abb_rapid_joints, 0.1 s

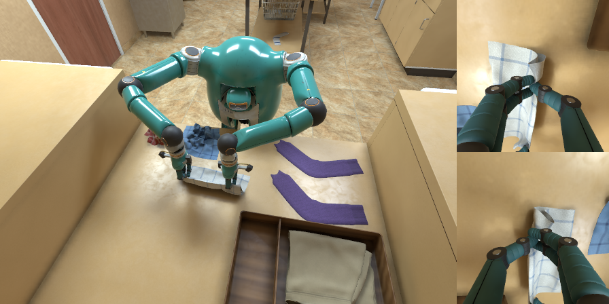R joints 100 55 -82 92 96 -82 -122, 515 -154 67, 0 0 -100, -100 0 0, 0, tips 0 0 142, 12 0 143, -12 4 145. L joints 105 38 -84 82 -83 81 65, 521 42 68, 1 0 -100, 100 0 1, 0, tips 0 4 143, 12 -6 145, -12 -6 146. Torso joints 459. Base. Camera 1015 179 878, -62 -17 -77, -21 98 -5
T_ROB_R: MoveAbsJ [99.6,54.9,-82.0,92.2,95.9,-81.6,-122.2], vmax, fine, tool0;
T_ROB_R: g_MoveTo 0.0;
T_ROB_R: Set_thumb [0.0,-0.2,141.7];
T_ROB_R: Set_index [11.5,0.3,143.1];
T_ROB_R: Set_middle [-11.5,4.4,145.4];
T_ROB_L: MoveAbsJ [104.6,38.4,-83.8,82.0,-83.4,81.3,64.9], vmax, fine, tool0;
T_ROB_L: g_MoveTo 0.0;
T_ROB_L: Set_thumb [0.0,4.2,143.0];
T_ROB_L: Set_index [11.5,-5.7,145.2];
T_ROB_L: Set_middle [-11.5,-6.0,145.7];
Set_torso [459.0];
Set_base [0.0,0.0,0.0];

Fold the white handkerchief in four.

T_ROB_R: MoveAbsJ [98.7,53.2,-82.8,88.6,94.6,-79.6,-124.2], vmax, fine, tool0;
T_ROB_R: Set_thumb [0.0,12.9,133.4];
T_ROB_R: Set_index [11.5,-9.7,138.0];
T_ROB_R: Set_middle [-11.5,-10.5,137.4];
T_ROB_L: MoveAbsJ [103.5,36.5,-84.3,77.6,-84.6,80.2,62.3], vmax, fine, tool0;
T_ROB_L: Set_thumb [0.0,-12.6,133.5];
T_ROB_L: Set_index [11.5,8.8,137.9];
T_ROB_L: Set_middle [-11.5,9.6,138.1];
Set_base [-0.1,0.0,0.0];
